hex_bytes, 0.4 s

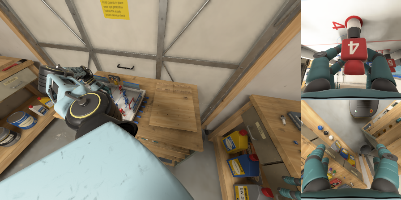R 367 314 -57, 0 100 0, -60 0 80, 112, tips 19 -66 131, 19 66 131, -19 66 131, -19 -66 131. L -306 547 484, 58 77 -27, 42 1 91, 20, tips 18 16 131, 19 -20 131, -19 -15 130, -19 13 130. Base. Head 53 50. Camera 603, 0 77 64, 100 0 0

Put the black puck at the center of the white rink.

8008008008008008000008008008008008008008008008008008008007FD7FF7FC80080080065A8009407FE8006997FA8006BE80E80095D80E800800800800800
